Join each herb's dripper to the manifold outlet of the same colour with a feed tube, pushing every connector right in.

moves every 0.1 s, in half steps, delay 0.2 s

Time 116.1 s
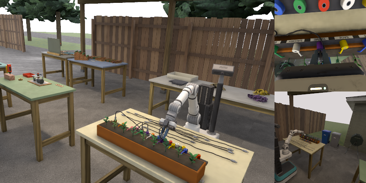C517 R550675563462578450580500439014e622613669

hold
R505486509505506496500
R509474518509512493500
R517458525514518489500
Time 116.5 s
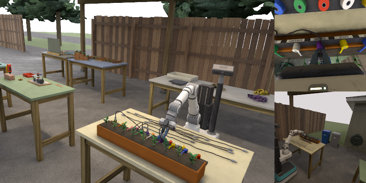C517 R550675563463578450580500439014e622612669

R522456528516522485500
R536464523518526481500
R548480516520528480500
R561498503520528477500
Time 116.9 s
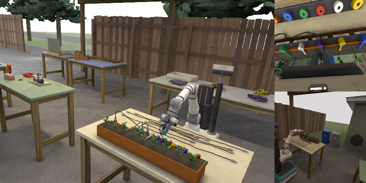C517 R553668567464585461573500431014e623612669

R569510494519528475500
R574520490517528474500
R578524486516528475500
R580524485515528473500
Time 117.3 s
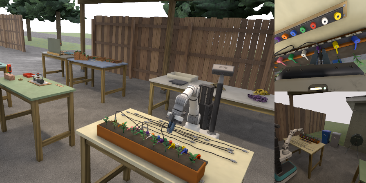C517 R564666569472594479558499418014e624615663

R580524485515528473500
R580524485512526473500
R580524485511526471500
R582522484508528471500
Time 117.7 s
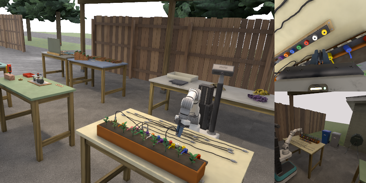C517 R580671566486599494541500409014e625621655

R579522481506528469500
R582520481506528469500
R580520482505528471500
R579520481504528469500
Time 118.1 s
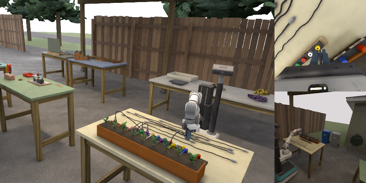C517 R596675563505600501522500403014e626625649

R581520480501528469500
R579520478499528470500
R581518477499528470500
R581516477496528470500
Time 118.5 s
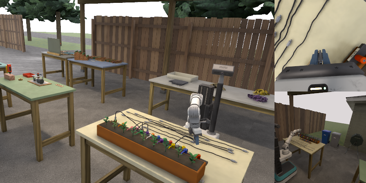C517 R612679559526597501503500400014e628627646

R578518476495528471500
R577518478494528469500
R574520477492528471500
R567526478492528471500
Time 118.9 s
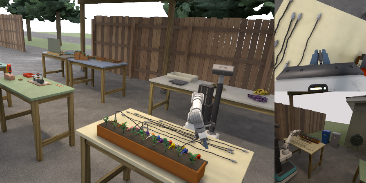C517 R629683554544589493483500401014e630626647

R558530480491526472500
R539540485489524473500
R520548490489524476500
R506546495491520482500
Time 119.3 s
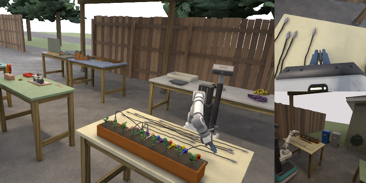C517 R642688550559578478465500406014e633623650

R500542497492516486500
R500532497494512489500
R499524498495510491510
R499512498496506495507
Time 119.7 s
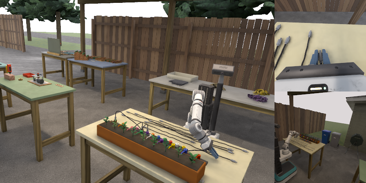C517 R645696548564569466453500412014e632622651

hold
hold
R500500500
R491500507
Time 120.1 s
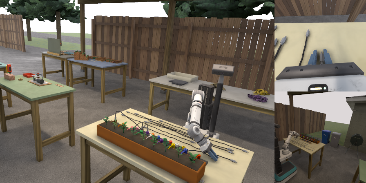C517 R645701548565564460448500415021e631622651

R480500513
R480500513
hold
R500502500
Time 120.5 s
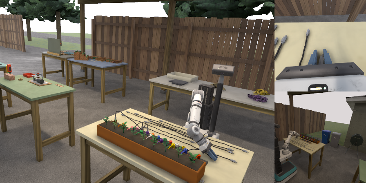C517 R643701549565564460448500415021e631621652

hold
hold
hold
R497500502502506503506
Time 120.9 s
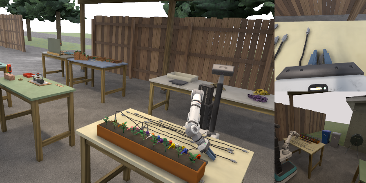C517 R642701550565564460448500415021e630621652

R492500503504512505500
R489500506506518508500
R488498507506522508500
R488498507507522509500
R488496507507522509500
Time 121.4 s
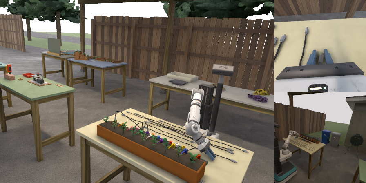C517 R640701550561567457442501419027e631619654

R489498506506520508500
R491498505505516506500
R492498503504512505500
R494498502502508503500
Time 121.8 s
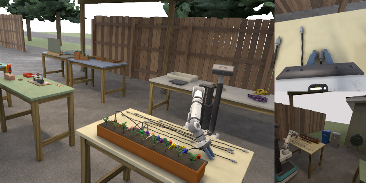C517 R638701551551572453431501427027e634615659

R497498502
R498500501501502502500
hold
hold
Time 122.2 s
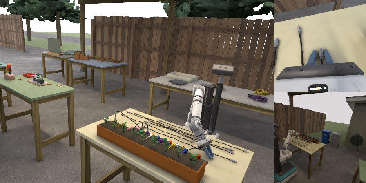C517 R637700552545575451426500433027e635614661

hold
R500500500505500503500
R498500501510500510500
R498500501516500513500
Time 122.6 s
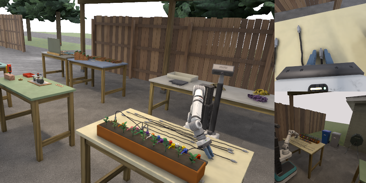C517 R637700552544575451426500433027e635614661

R497498500518500516500
R497500500517500515500
R497500500514502514500
R497500502510502510500
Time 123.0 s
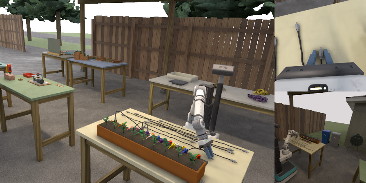C517 R636700552538583458426500433027e636615659

R498498501508500507500
R498500501505500503500
hold
hold
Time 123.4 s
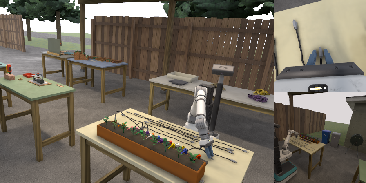C517 R636700553531588466425500433027e638615658

R500498500500500500473
hold
R500500500
hold
hold
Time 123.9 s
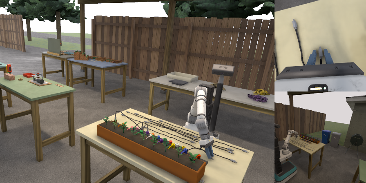C517 R636700552531589466425500434026e638616657

hold
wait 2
R498486501502494503500
R500470503505486506500
R499452506510478510500
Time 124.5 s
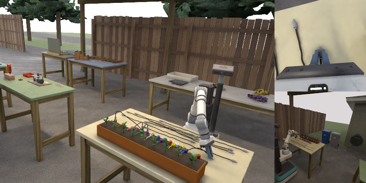C517 R636700552531589466425500433012e638616657

R498444507513474513500
R486444508512472516500
R471448512512468519500
R454458516512466519500
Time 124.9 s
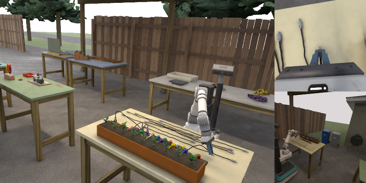C517 R635692553529592475435500424012e638616656

R442466517512466519500
R434472519510468520500
R429472520510468523500
R426474520509466521500
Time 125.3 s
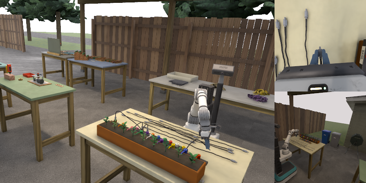C517 R628683556522597488454500411012e637619653

R428474519507466522500
R425476518505468522500
R427474517503468523500
R425474518503466523500
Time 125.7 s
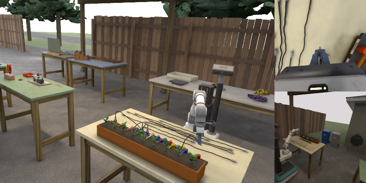C517 R613678560509600498475500403012e633622651

R425474518503466523500
R427472517501468524500
R427472514499468524500
R426472513497466522500
